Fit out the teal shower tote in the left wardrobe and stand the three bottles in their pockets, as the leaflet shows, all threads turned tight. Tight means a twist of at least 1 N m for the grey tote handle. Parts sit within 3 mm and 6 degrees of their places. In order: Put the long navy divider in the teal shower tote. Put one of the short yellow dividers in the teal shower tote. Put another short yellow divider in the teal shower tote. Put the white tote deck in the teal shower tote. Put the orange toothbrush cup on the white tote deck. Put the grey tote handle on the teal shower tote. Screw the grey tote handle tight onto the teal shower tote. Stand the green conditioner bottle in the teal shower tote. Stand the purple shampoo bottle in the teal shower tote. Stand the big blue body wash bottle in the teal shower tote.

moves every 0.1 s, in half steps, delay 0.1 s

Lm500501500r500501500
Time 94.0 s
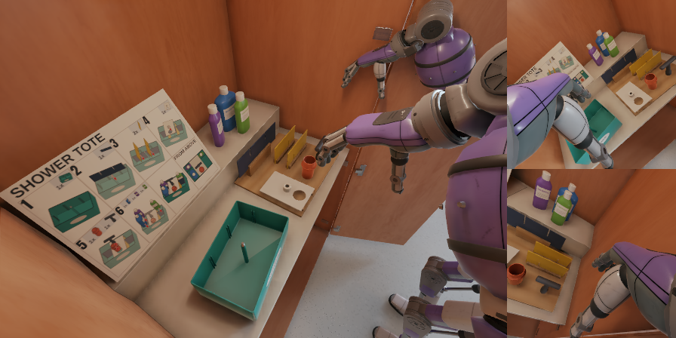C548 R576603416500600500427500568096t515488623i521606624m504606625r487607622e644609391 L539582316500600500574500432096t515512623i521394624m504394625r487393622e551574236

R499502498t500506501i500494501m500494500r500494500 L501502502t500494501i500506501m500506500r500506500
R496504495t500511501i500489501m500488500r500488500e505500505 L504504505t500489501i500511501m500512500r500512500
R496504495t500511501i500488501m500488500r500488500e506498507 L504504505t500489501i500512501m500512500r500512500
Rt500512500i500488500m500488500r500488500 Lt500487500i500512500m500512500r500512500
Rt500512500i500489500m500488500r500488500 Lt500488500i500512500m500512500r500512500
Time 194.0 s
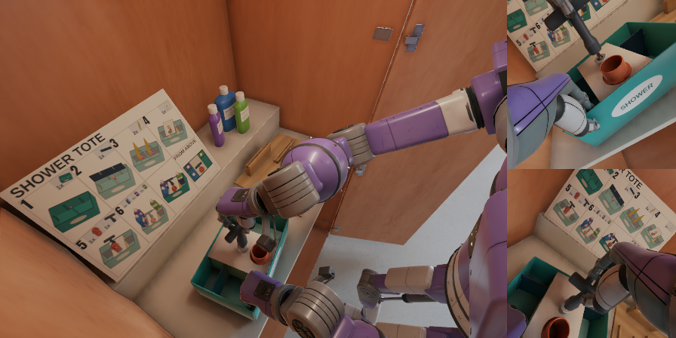C548 R481625315496600504412495547014t516531624i521561625m504559625r488557622e550604356 L492659288494600504585507448000t515460624i520446625m504448625r487450622e565631220

R498506502e497488514
R500510500e499492510
R500512500e499494510
R500510500e500498506
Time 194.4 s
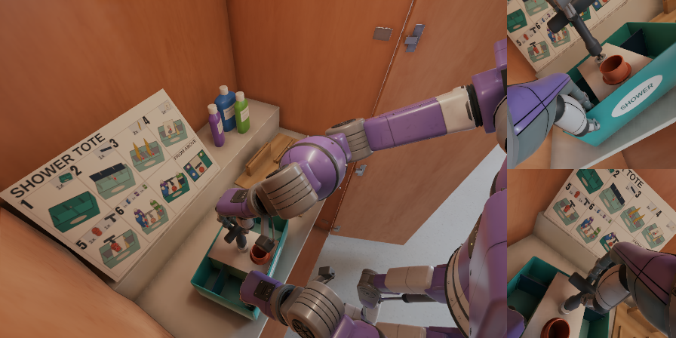C548 R481626315496600505412495547014t516531624i522561625m504559625r488557622e550603358 L492659288494600504585507448000t515460624i520446625m504448625r487450622e565631220

hold
hold
R502510500
Re498494508 Li500507497m500503499r501504498
hold
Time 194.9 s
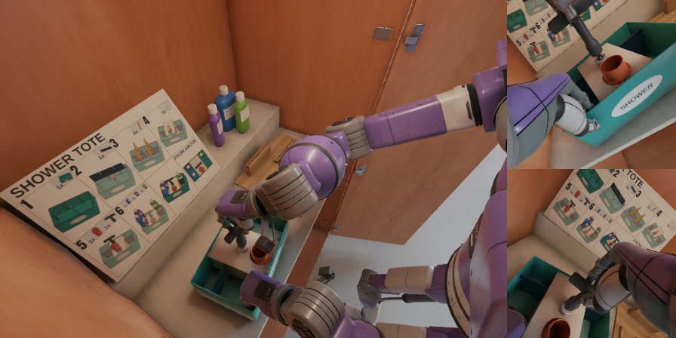C548 R481627315496600504412494547014t516531624i522561625m504559624r488556622e549601359 L492659288494600504585507448000t515460624i521446625m504448625r487450622e565631220

hold
hold
R500508502
R500506502500500498500e496492508
Re495486510
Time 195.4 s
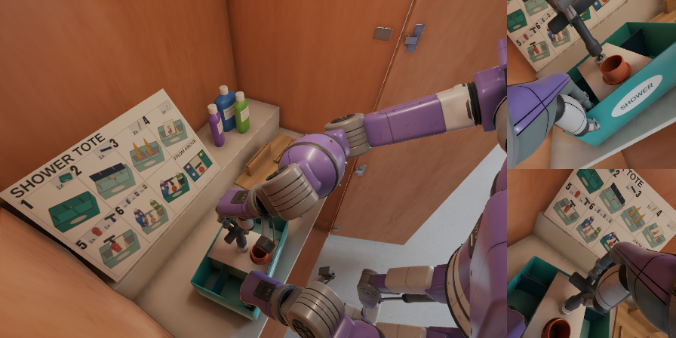C548 R481627315496600504412494546014t516531624i522561625m504559624r488556622e549601359 L492659288494600504585507448000t515460624i521446625m504447625r487450622e565631220

R502508500
R502512500e498490508
R502518500e499492510
Re500496508
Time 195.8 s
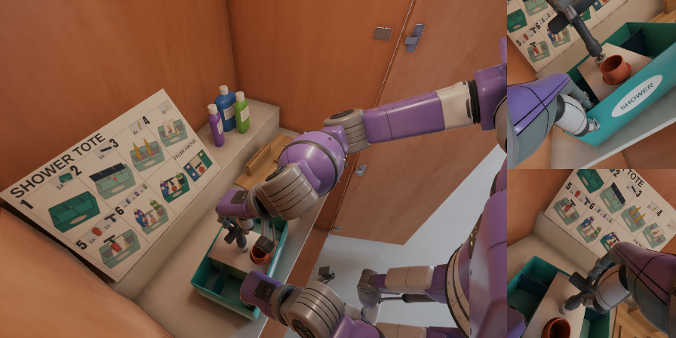C548 R481627315496600505412494546014t516531624i522561625m504559624r488556622e548597362 L492659288494600504585507448000t515460624i521446625m504447625r487450622e565631220

R502518502
hold
hold
R502512500
